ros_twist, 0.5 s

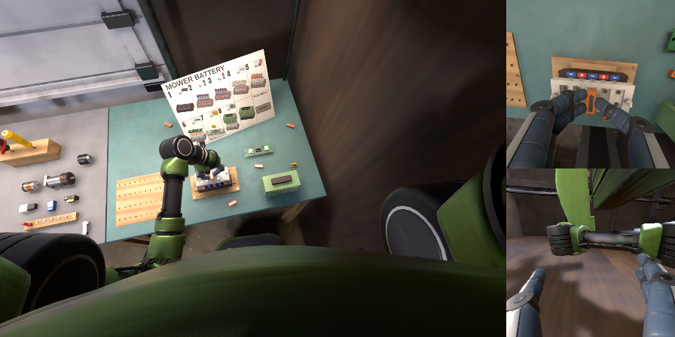R -1 -227 1275, -13 -2 99, -99 3 -13, 126, tips 0 -75 146, 12 74 147, -12 74 147. L 409 116 972, -2 5 -100, 7 -100 -5, 9, tips 0 14 145, 12 -13 146, -12 -12 147. Base. Head -7 68. Camera 87 -7 1794, 37 -4 -93, -12 -99 0

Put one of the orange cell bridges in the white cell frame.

right_twist: {linear: {x: 0.000, y: 0.000, z: 0.000}, angular: {x: 0.00, y: 0.00, z: 0.00}}
right_gripper: {position: 0.126}
right_thumb: {thumb_x: 0.000, thumb_y: 0.000, thumb_z: 0.000}
right_index: {index_x: 0.000, index_y: 0.000, index_z: 0.000}
right_middle: {middle_x: 0.000, middle_y: 0.000, middle_z: 0.000}
left_twist: {linear: {x: 0.000, y: 0.000, z: -0.008}, angular: {x: 0.00, y: 0.00, z: 0.00}}
left_gripper: {position: 0.000}
left_thumb: {thumb_x: 0.000, thumb_y: 0.000, thumb_z: 0.000}
left_index: {index_x: 0.000, index_y: 0.000, index_z: 0.000}
left_middle: {middle_x: 0.000, middle_y: 0.002, middle_z: -0.002}
cmd_vel: {linear: {x: 0.000, y: 0.000}, angular: {z: 0.000}}
head: {pan: 0.00, tilt: 0.00}
